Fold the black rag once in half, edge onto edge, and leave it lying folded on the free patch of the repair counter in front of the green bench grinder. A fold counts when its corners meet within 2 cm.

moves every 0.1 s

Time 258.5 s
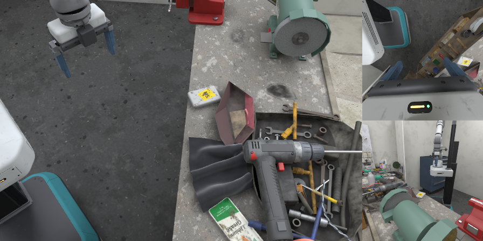C555 R448640390500600500576500564110e382531348

R500500500500500500496
R504501497500498500500
R510503492499495499487
R520507484498491498500
R530510476497487497487
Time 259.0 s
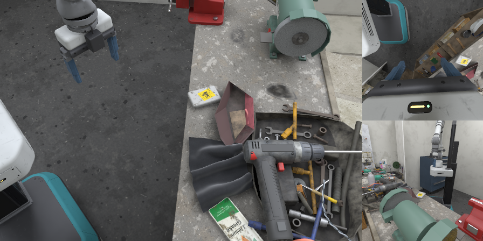C555 R454642386502600498570500571091e384531348

R536511471497484497500
R539512469497483496487
R540512468497482495500
R540513468497482495487
R540513468497482495500
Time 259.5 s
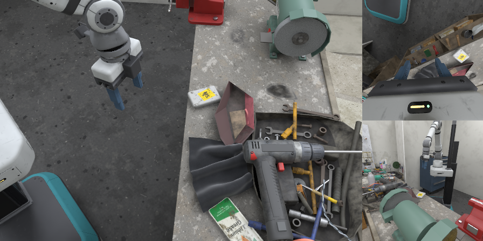C555 R474648370510599495544500590062e396535347

R541512468497482495487
R540512468498482495500
R540513468498482494487
R540513468499482494500
R540512468499482494488
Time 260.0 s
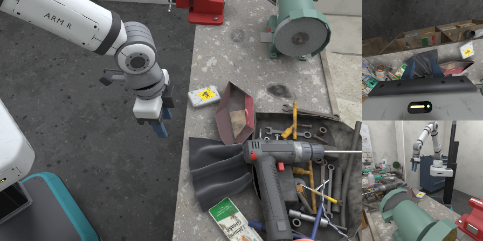C555 R495655353520598498513500599037e409542342

R541513467499482494500
R541515468500482494496
R540518469500482494500
R538520469500483495500
R536523471500484495500
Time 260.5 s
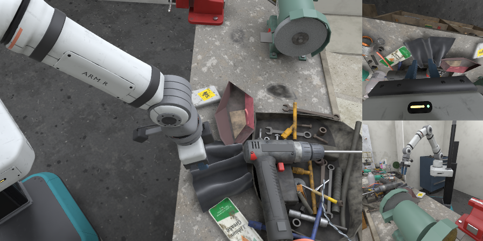C555 R516664337528596506481500598028e423552333

R534524474501485495500
R527521479501487496500
R519515484501491497500
R510508491500495498500
hold
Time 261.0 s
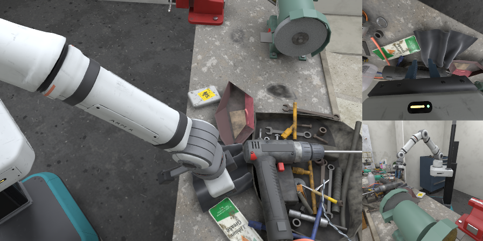C555 R527672328532594512464500593028e433563326

R501500500500500499500
hold
hold
R500500501500500500503
R503505503
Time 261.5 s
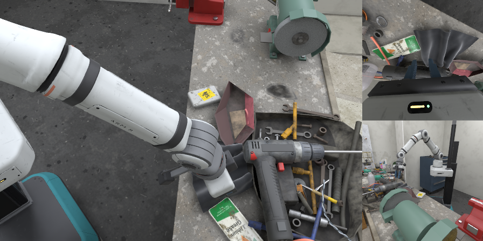C555 R527673329532594512465500594031e433563326

R506512504501501501494
R511521506502501501500
R515527508503501501500
R515529508
R512526506501501500500
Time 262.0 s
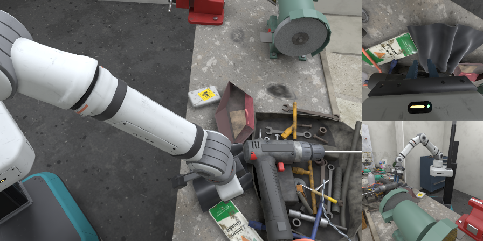C555 R534685332531594515466497594024e440573326

R508519504
R505513502
R502508501500500500497
R501502500500500500509
hold
